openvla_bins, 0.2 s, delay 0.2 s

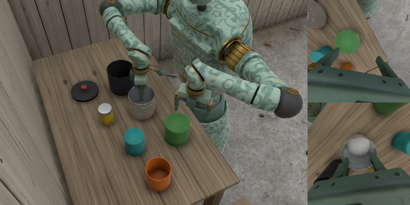R -51 -51 1298, 1 65 76, -3 76 -65, 61. L 145 36 1146, 0 65 76, 92 30 -25, 110. Base. Camera 1090, 0 -65 -76

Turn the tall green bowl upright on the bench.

128 133 135 128 128 128 141 128 128 128 128 128 128 255 128 128 128
